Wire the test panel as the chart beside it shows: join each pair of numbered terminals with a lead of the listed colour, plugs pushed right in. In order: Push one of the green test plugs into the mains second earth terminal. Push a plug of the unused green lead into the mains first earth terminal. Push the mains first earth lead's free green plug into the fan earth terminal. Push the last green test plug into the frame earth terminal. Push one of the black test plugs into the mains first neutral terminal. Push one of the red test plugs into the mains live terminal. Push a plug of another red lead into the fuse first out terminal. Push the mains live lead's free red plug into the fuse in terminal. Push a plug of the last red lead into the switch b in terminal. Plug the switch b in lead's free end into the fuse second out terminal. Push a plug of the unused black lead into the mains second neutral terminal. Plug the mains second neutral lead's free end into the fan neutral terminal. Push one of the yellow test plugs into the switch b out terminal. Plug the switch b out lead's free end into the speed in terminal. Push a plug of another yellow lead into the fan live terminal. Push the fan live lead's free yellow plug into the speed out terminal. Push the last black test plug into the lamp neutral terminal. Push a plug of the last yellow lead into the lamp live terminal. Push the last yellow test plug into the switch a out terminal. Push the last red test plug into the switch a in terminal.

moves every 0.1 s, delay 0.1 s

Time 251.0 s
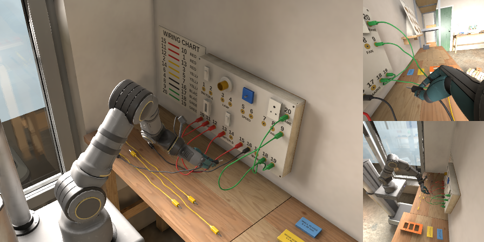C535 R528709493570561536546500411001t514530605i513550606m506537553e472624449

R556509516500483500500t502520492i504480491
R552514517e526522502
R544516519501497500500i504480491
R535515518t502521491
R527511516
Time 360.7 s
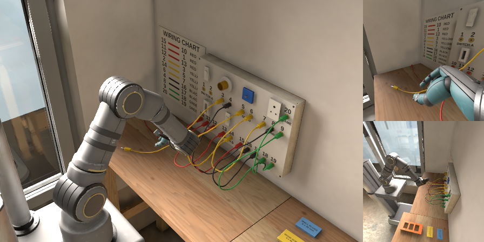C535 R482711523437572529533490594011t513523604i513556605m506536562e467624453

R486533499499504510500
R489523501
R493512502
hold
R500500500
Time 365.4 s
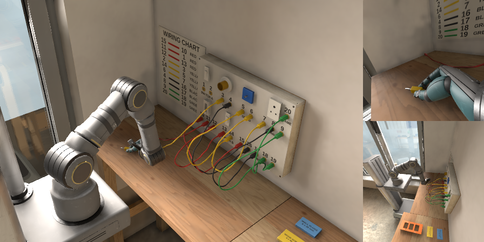C535 R451746557425559530537500593002t514529605i514550607m506536562e464647497

R500500499t501521491
R501493499t501521491i504480491m500500497
R502484498500503500500
R505475498500508500500t501517494i503482493m500500497
R508470497500513500500t500511496i502488496
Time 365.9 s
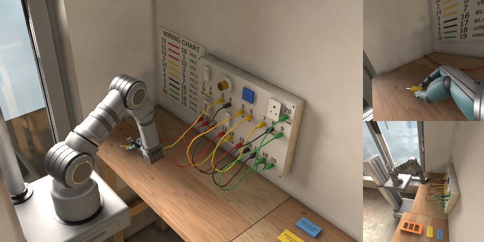C535 R451743557426559532539500592000t514530604i513549606m506537558e463645497

R514469496500519499500t500509497i500490496m500500497
R519469495501523499500t503509497
R522471494501525499500t504510497m500500498
R524473493501526499500i501490497m500501498
R525475493501527499500e479477487
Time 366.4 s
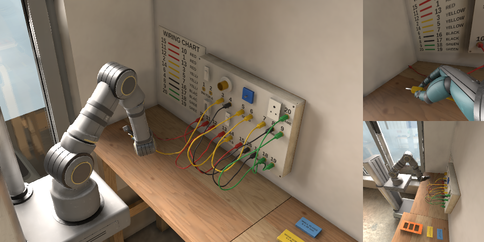C535 R459729555441559555567498574001t514529604i513549605m506537554e458631489

R525476493501528499500t501511496i502489496
R525476494501528499500t501513496i502487495
R526476494501528499500t501515495i503485494
R526475495501527500500t501517493i503483493
R526475495501527500500t501519492i503482492
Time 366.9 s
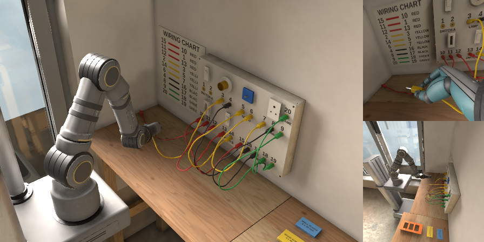C535 R472718553472559576593496537001t514530604i514549606m506538553e448621482

R526475495501528500500t502521492i504480491
R525474495501528500500
R526473495501528501500i500479490
R526472495501528501500i504480491
R526472494500528502500
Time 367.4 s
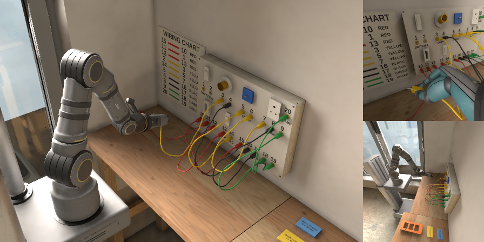C535 R485705551507558581600497494000t514530605i513549606m506538553e438616476

R527471494500528502500
R528470494500528502500
R529469494499528502500
R530469495499528502500t502519492i503482492
R531470496498528502500t502513495i502488495
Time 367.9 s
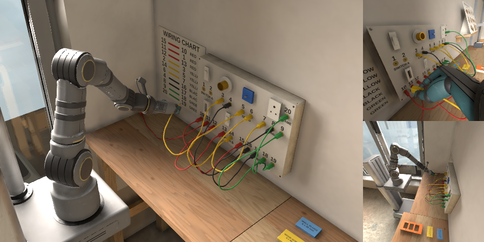C535 R497693548537558572589499455000t514530605i513549606m506538553e434614473

R533476500498526502500t502509497i500490497
R535482505498523502500t503509497i496489496
R533491511499517501500t503510497
R529498515500511501500t502513496i502486495
R522502514t501515495i503485494
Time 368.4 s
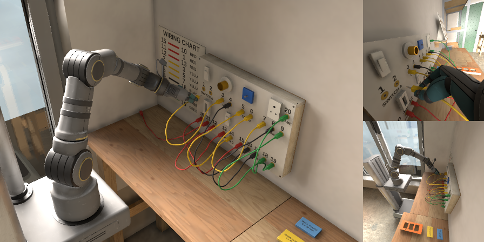C535 R513682548560562552566500425001t515530604i513549606m506538553e438618481

R516501510t501517493i503483493
R509500505t500514495i502485494
Rt500509497i501490497
R501500500
hold
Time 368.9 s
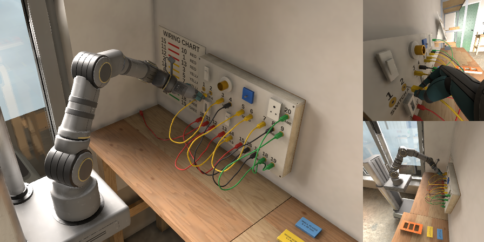C535 R520683553561562549562500422001t515530605i513549606m506538553e442622486

Ri502489496
hold
hold
hold
hold
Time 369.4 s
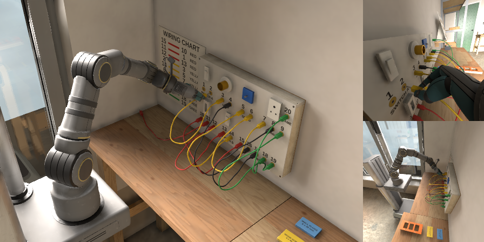C535 R520683553561562549562500422001t515530605i513549606m506538553e442622486

hold
R500500500
R500500501
R501500502
R503500503t499510497
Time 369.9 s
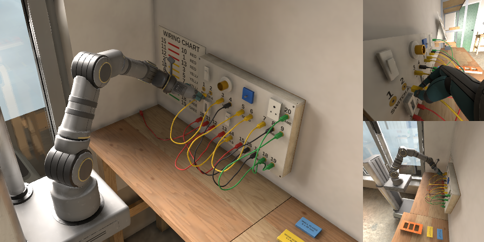C535 R519683553561562549562500422001t515530605i513549606m506538553e442622486

R504500503
R504499503
R504499502
R504500502
hold
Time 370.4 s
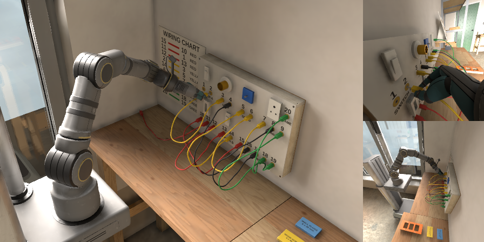C535 R521683555561562549562500422002t514529605i513549606m506538553e442623488

R502500501
R501499500
hold
hold
hold
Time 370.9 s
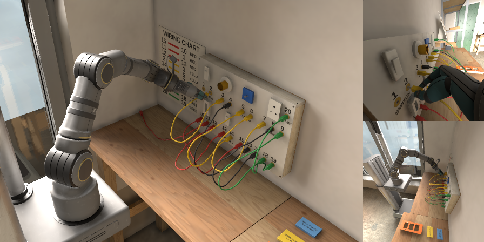C535 R521683555561562549562500422002t514529605i513549606m506538553e443623488

hold
hold
R502500500
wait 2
Rt500512496i502489496
Rt500514495i502487495
R502499500t501521491i504480491
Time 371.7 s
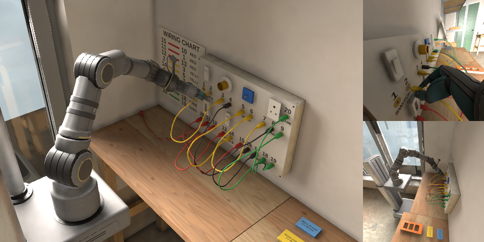C535 R521683555561562549562500422002t514529605i513549606m506538553e443623488

R504499501499499500500t502525488i505476488
R506499502t502522490i505478490
R507500504499498500500t502524489i505475488
R508501505t503526487i506473485
R509501507t504528486i506471484
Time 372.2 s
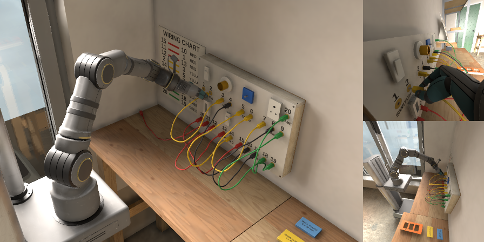C535 R522683555561562549563500422000t513531604i513549606m506538553e443624488

R509501507
R509500507
R509501508
R510501509
hold
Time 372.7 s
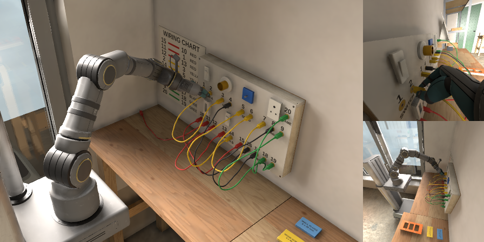C535 R524683557561562549564499423000t510531604i513549606m506538553e445625490

R508502508
hold
hold
hold
hold
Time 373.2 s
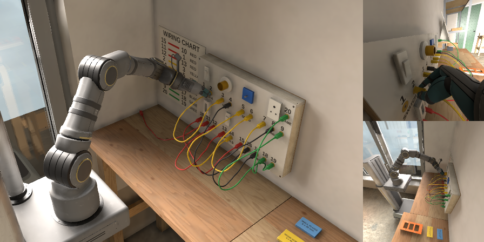C535 R525682558561562549563499423000t507531603i513549605m506538553e445626491

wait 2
R503502501t504514495i503484494
R501502498500500500500t500501500i500499500
Rt500499500i500501500
R502501499t500499500i499502500
R502501499t500499499i499502499
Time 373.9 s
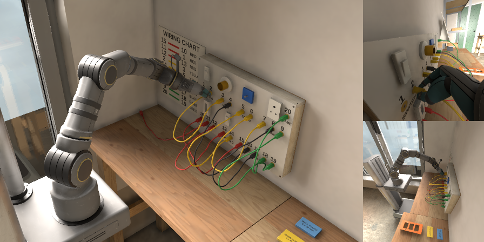C535 R525683557561562549563499423002t507529604i514550606m506538553e445626490

R501500498t500498499i499503499
R495495496t502495500i499505500m500499503
R487490493t505494500i500504500m500498504
R474486493t505496501m500499506
R463487497501498500500t503499501m500500503
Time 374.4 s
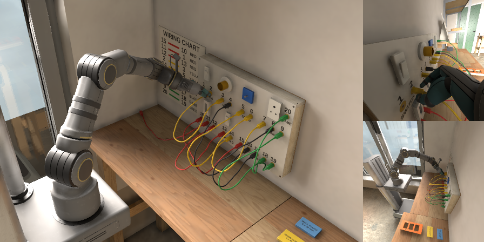C535 R523681556561562549563499423009t509524604i513555605m506537555e444624488

R453496508501492498500m500500502
R448508519502484497500t501501500m500500502
R450520528502477496500
R455527532503473496500
R462533533502472496500m499500502
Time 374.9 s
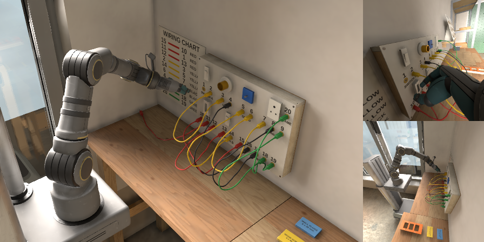C535 R502681562553559561576498435010t512523604i513556605m506536560e436619484

R466535533501471496500
R469537533499470497500
R470538533498470499500m500501501
R472540534497470500500m500501501
R473541536497470502500
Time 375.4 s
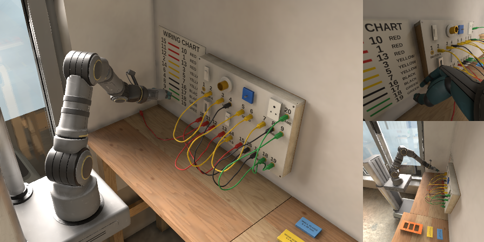C535 R484698579523556579597493477010t513523604i513556605m505536561e435623490

R473544538498471503500
R473545539498473504500
R474547539499476504500
R476546537500480504500
R481544532501487503500
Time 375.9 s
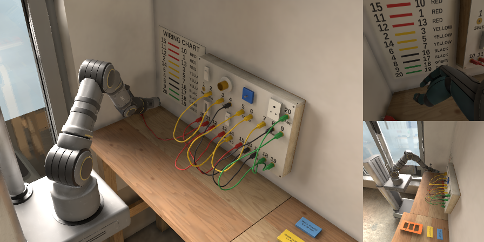C535 R471717595488560579598497518010t513523604i513556605m505537562e442636501

R486539526
R490530520
R494522514
R498512507
hold
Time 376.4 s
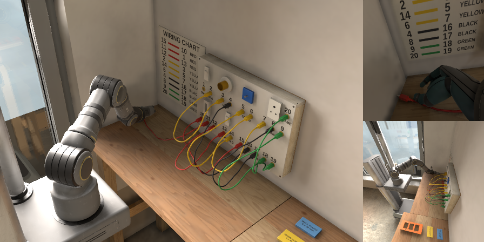C535 R462736609474559576595500532010t513523604i513556605m505537562e445653510

R501500500500500500500
hold
hold
R498501506
R496505513500501500500
R493510519500502500500
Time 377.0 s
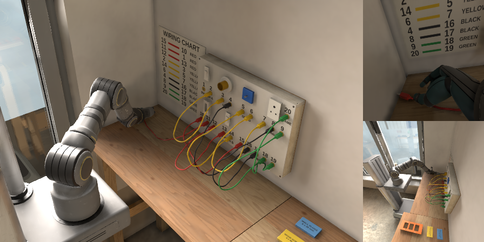C535 R462738610474559576595500532010t513523604i513556605m505537562e444655511

R492513521500503500500
R492515519
R494515515
R496513509
R498510505
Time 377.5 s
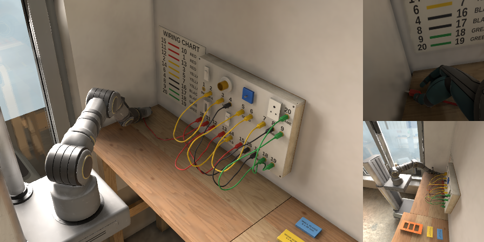C535 R458744620476559577595500530010t513523604i513556605m505537562e438667515

hold
hold
hold
Rt500507499i501493499m500500499
Rt500514496i501486496m500500497
Rt501519493i503481493
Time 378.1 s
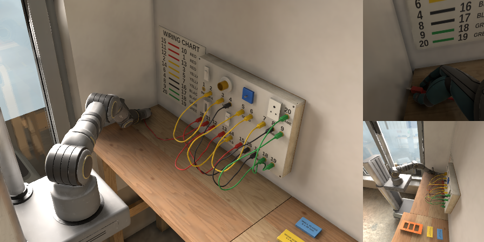C535 R458747621476559577596500530009t514524604i513555605m505537562e438671516

R501500500t500516494m500500497
R502496497t500509497i501491497m500500497
R504490492t499504499i499496499
R507482484t500504499m500500497
R508475476e507461492
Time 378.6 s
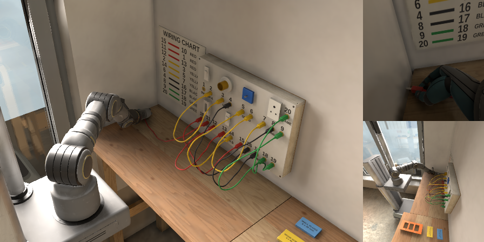C535 R458746620476559577596500530001t513530603i513550604m505537557e438669516

R510469468500501500500t501505499i501494498m500500498e508453487
R513464462t501508498i501492497m500500498e509448481
R516461457500502499500t501510497i502490497m500500498
R517458454500504499500t501512496i502488496
R516457452500509499500t501513495i502487495m500501498
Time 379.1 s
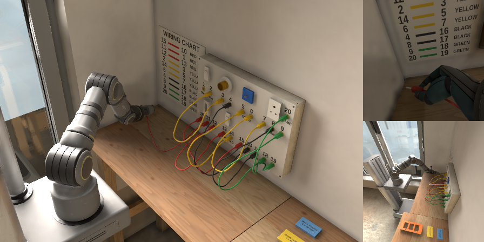C535 R463731605478559578596499528001t514530603i513550604m505537554e442647508

R515456452500516499500t502515494i503485494
R515456453500522498500t502516494
R515458456500526499500t502516494i503484493
R515461459501528500500t502516494i501483493
R516464462501529500500
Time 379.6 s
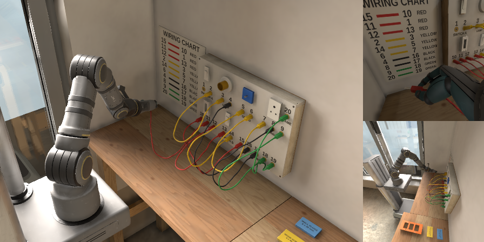C535 R470711583500559581600497503001t514530603i517549605m505538552e436626494

R517466465500529500500
R519467468499529501500t505517493i497484492
R522468471499529502500
R525468473499529503500
R532469474499529503500t504516494i494487494
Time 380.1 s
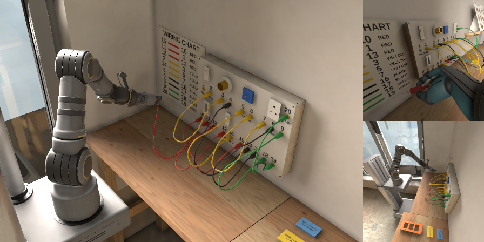C535 R478697568532558575593498462000t511531603i522547604m505538552e431619484

R539470476499528503500
R547475481499525502500
R551482489499519501500t505513495i498487494
R550491498499512501500t504507498i498493497
R543498505499506500500t504506498
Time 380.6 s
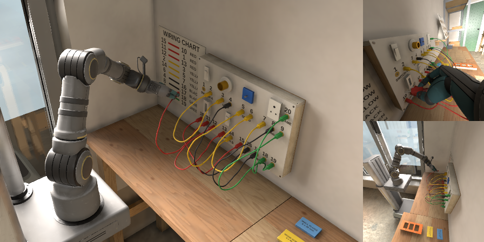C535 R499683556559561552566500425000t509531603i516549605m505538552e435619484

R533501509t503509497i500491496
R523502510t502511496i502488495
R514501508t501509497i502490497
R507501504t500506498i501494498
hold
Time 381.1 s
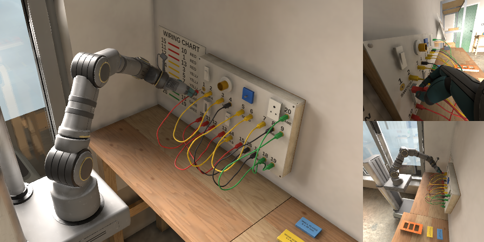C535 R513683560562562548562500422001t512530603i514549604m505538552e440624490

Rt500506498i501493498
Rt500506498
hold
hold
Rt500507498
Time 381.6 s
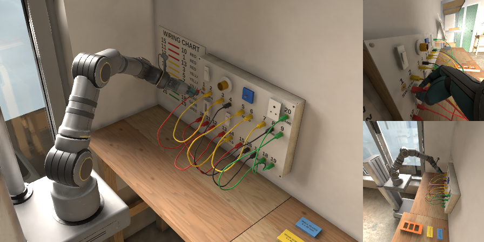C535 R514683560562562549562500422002t511530603i514550605m505538552e441624490

hold
R502499499
R503499498
R504499497t500507498i501492497
R503499498
